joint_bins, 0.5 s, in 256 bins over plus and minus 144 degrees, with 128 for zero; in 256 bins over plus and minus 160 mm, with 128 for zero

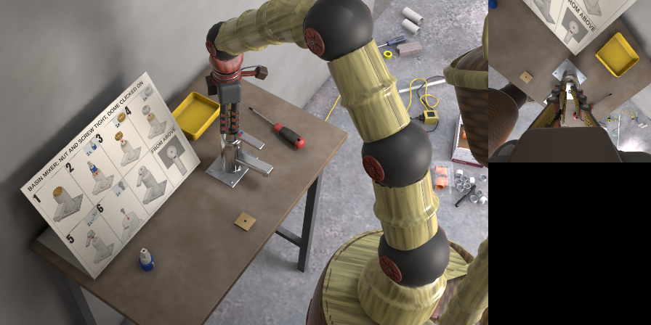R joints 37 25 12 99 0 43 -65, 495 -351 182, 0 0 -100, 47 -88 0, 13. Torso joints 266. Base. Camera 171 661 1493, 16 -56 -81, -96 -27 0

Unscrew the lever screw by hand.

128 128 129 127 128 128 184 26 128 128 128 128
